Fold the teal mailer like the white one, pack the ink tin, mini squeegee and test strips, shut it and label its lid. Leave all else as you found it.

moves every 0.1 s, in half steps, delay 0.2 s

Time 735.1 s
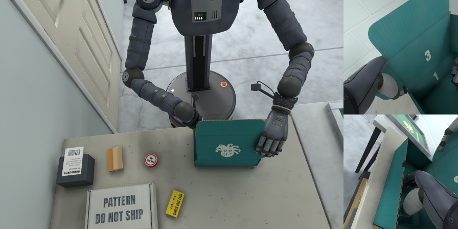C561 R520735345501599488597497476052t514509625i518574624m504579625r488580621l472582609e438702406 L556700323478588458528547584028t515475624i522433626m504431625r487430622l472428609e614701424

Rt504511500i502512502 L453526473483468489500i499499500
Rt504512499i503514501 L460524477486478488500
R500530500i503515501 L471522490i499499500
Rt504511499i504516501
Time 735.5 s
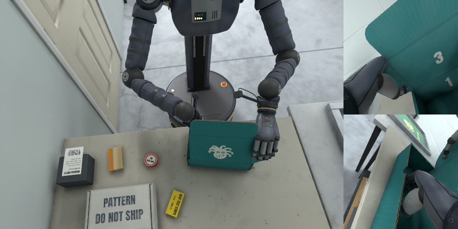C561 R520735345499599489597498476050t514511625i519574625m504579625r488580621l472582609e439702406 L552701318487584447509554583029t515475624i521431625m504431625r487430622l472428609e603708423

R499530502i504515501
Ri505514501 Li500500501
Ri504512501 L484510499
Rt503504500 L498506518502506489500
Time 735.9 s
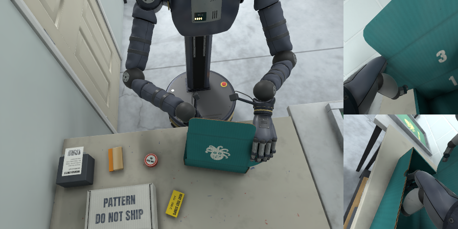C561 R520735345499599490597498476048t515518624i521582625m504579625r488580621l472582609e439702406 L551702318489584446509555583030t515475624i521430625m504431625r487430622l472428609e602709423

Ri502506500 L513504541510512490500
R498528503t502501501i501503500 L525502559515520489500i501501499
Rt502500501i501501500 L532504563518524488500
Rt501498501i499498500 L534508564520528489500i501505499
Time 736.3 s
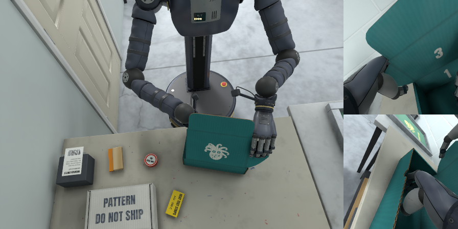C561 R520735346500600491597498477048t516520624i524588626m504579625r488580621l472582609e440702405 L554703326488587453518549585032t515475624i521427626m504430625r487430622l472428609e610707426

R497526498t500497501i499495500 L532510563518530491500i500508499
R493514495t498497501i498493500 L546512553516530491500i500510499
R493494495t497496501i498492500 L568514542513528495500i500513498
R499466494t496495501i497491500 L589514529508524498500i500514498
